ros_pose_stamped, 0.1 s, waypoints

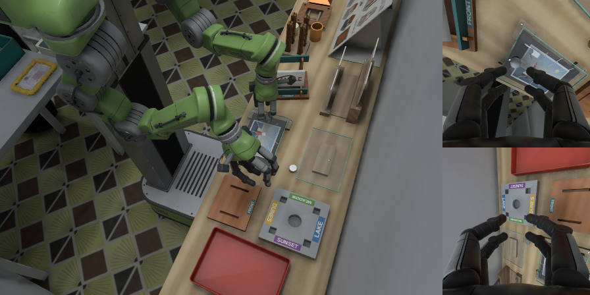R 469 -216 191, 55 -15 -82, -83 -4 -55, 32, tips 19 -24 147, 18 24 146, -18 24 147, -18 -24 146. L 378 58 92, -4 -3 -100, 50 -87 0, 32, tips 18 24 147, 18 -24 147, -18 -24 147, -18 24 147. Base. Camera 596 -561 986, -28 42 -86, 92 39 -11
right_pose: {position: {x: 0.4691, y: -0.2162, z: 0.1906}, orientation: {x: -0.673, y: 0.676, z: -0.260, w: 0.149}}
right_gripper: {position: 0.0320}
right_thumb: {thumb_x: 0.0186, thumb_y: -0.0235, thumb_z: 0.1469}
right_index: {index_x: 0.0184, index_y: 0.0244, index_z: 0.1464}
right_middle: {middle_x: -0.0184, middle_y: 0.0243, middle_z: 0.1470}
right_ring: {ring_x: -0.0184, ring_y: -0.0238, ring_z: 0.1464}
left_pose: {position: {x: 0.3776, y: 0.0579, z: 0.0921}, orientation: {x: 0.966, y: 0.258, z: -0.024, w: 0.007}}
left_gripper: {position: 0.0316}
left_thumb: {thumb_x: 0.0184, thumb_y: 0.0240, thumb_z: 0.1468}
left_index: {index_x: 0.0184, index_y: -0.0236, index_z: 0.1465}
left_middle: {middle_x: -0.0184, middle_y: -0.0236, middle_z: 0.1465}
left_ring: {ring_x: -0.0184, ring_y: 0.0238, ring_z: 0.1465}
base: {forward: 0.0000, left: 0.0000, turn_left: 0.000}

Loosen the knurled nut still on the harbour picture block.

right_pose: {position: {x: 0.4692, y: -0.2162, z: 0.1905}, orientation: {x: -0.673, y: 0.676, z: -0.260, w: 0.149}}
right_gripper: {position: 0.0317}
right_index: {index_x: 0.0184, index_y: 0.0249, index_z: 0.1466}
right_middle: {middle_x: -0.0184, middle_y: 0.0239, middle_z: 0.1465}
right_ring: {ring_x: -0.0184, ring_y: -0.0231, ring_z: 0.1461}
left_pose: {position: {x: 0.3766, y: 0.0582, z: 0.0926}, orientation: {x: 0.965, y: 0.262, z: -0.023, w: 0.005}}
left_gripper: {position: 0.0315}
left_index: {index_x: 0.0184, index_y: -0.0239, index_z: 0.1466}
left_middle: {middle_x: -0.0184, middle_y: -0.0239, middle_z: 0.1466}
left_ring: {ring_x: -0.0184, ring_y: 0.0241, ring_z: 0.1466}
